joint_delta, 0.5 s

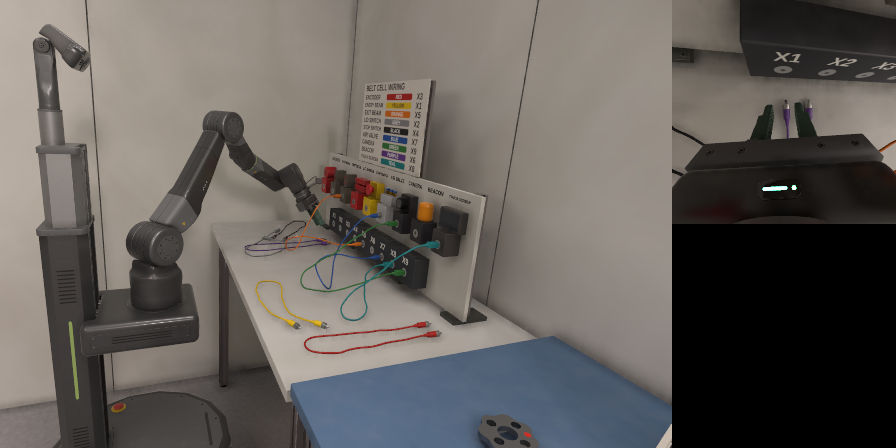R joints -37 46 72 -37 49 52, 675 274 897, 51 -18 -84, 5 -97 24, 30. Torso joints 346. Base. Camera 71 -1287 1328, 39 89 -25, 92 -38 7

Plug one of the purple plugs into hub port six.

R503505501498495501500 B500500500
